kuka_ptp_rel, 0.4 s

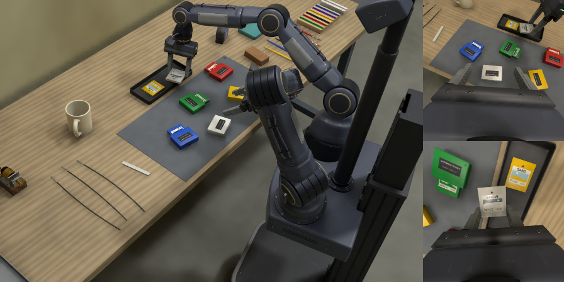R joints -3 57 -1 45 -7 80 88, 647 -172 55, -2 20 -98, 100 10 0, 56. L joints -31 31 37 123 95 -72 120, 378 -28 136, 76 7 -65, 9 -100 0, 97. Torso joints 457. Base. Camera -41 1227 1340, 25 -64 -73, -91 -42 6

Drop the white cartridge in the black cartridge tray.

R: PTP_REL {A1 1.67, A2 2.95, A3 -2.75, A4 -6.91, A5 2.26, A6 0.35, A7 11.48}
R: GRIP(46.5)
